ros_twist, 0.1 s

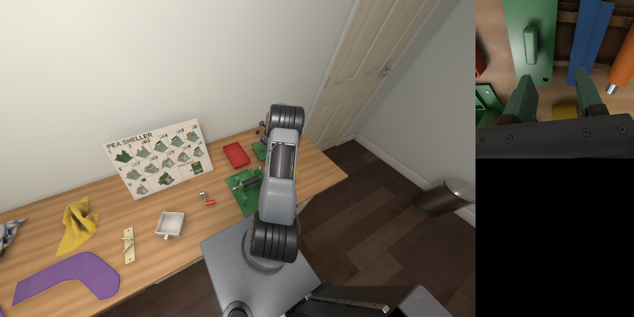R 494 -324 78, 0 0 -100, 12 -99 0, 48. Base. Camera 7 131 756, 56 -29 -78, -46 -89 0

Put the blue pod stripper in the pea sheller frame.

twist: {linear: {x: 0.057, y: -0.121, z: -0.062}, angular: {x: -0.03, y: -0.03, z: -0.72}}
gripper: {position: 0.048}
cmd_vel: {linear: {x: 0.000, y: 0.000}, angular: {z: 0.00}}
